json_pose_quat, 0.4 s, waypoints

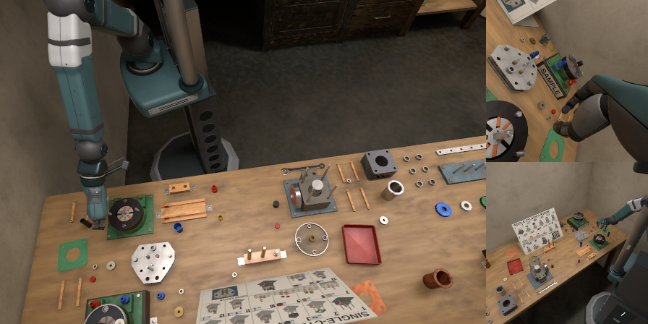R 363 495 150, 32 5 -95, 22 97 12, 9, tips 15 30 124, 15 64 125, 7 43 74. Base. Camera 87 936 1014, -20 -45 -87, -91 42 -1
{"arm": {"position": [0.363, 0.495, 0.150], "rotation": [0.156, 0.117, 0.980, 0.043], "gripper": 0.009, "thumb": [0.015, 0.030, 0.124], "index": [0.015, 0.064, 0.125], "middle": [0.007, 0.043, 0.074]}, "base": [0.000, 0.000, 0.000]}

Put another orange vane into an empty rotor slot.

{"arm": {"position": [0.365, 0.499, 0.152], "rotation": [0.175, 0.089, 0.980, 0.036], "gripper": 0.010, "middle": [0.007, 0.043, 0.075]}, "base": [0.000, 0.000, -0.001]}
